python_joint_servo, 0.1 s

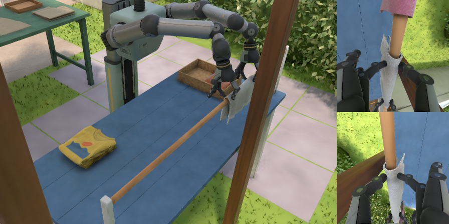R joints 123 11 -131 50 -67 39 -48, 752 -197 1094, 28 7 -96, -96 2 -28, 22, tips 0 -23 145, 23 90 140, 0 17 146, -23 89 140. L joints 117 -12 -139 29 -59 55 -34, 762 12 1090, 27 -15 -95, 96 2 27, 24, tips 0 22 144, 23 -78 145, 0 -20 146, -23 -79 145. Torso joints 666. Base. Camera 1224 -1329 1908, -46 65 -61, 80 60 3
right.servo_j([2.144, 0.200, -2.292, 0.872, -1.166, 0.683, -0.838])
right.gripper.move(0.022)
right.move_thumb(0.000, -0.023, 0.145)
right.move_index(0.023, 0.090, 0.140)
right.move_middle(0.000, 0.017, 0.146)
right.move_ring(-0.023, 0.089, 0.140)
left.servo_j([2.039, -0.213, -2.433, 0.511, -1.036, 0.963, -0.600])
left.gripper.move(0.024)
left.move_thumb(0.000, 0.022, 0.144)
left.move_index(0.023, -0.078, 0.145)
left.move_middle(0.000, -0.020, 0.146)
left.move_ring(-0.023, -0.079, 0.145)
torso.move(0.666)
base.move(0.000, 0.000, 0.000)

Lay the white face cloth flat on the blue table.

right.servo_j([2.150, 0.203, -2.290, 0.877, -1.170, 0.683, -0.839])
right.gripper.move(0.001)
right.move_thumb(0.000, -0.013, 0.142)
right.move_index(0.023, 0.089, 0.140)
right.move_middle(0.000, 0.006, 0.142)
right.move_ring(-0.023, 0.083, 0.143)
left.servo_j([2.045, -0.210, -2.431, 0.515, -1.040, 0.964, -0.601])
left.gripper.move(0.009)
left.move_thumb(0.000, 0.015, 0.142)
left.move_index(0.023, -0.079, 0.144)
left.move_middle(0.000, -0.008, 0.142)
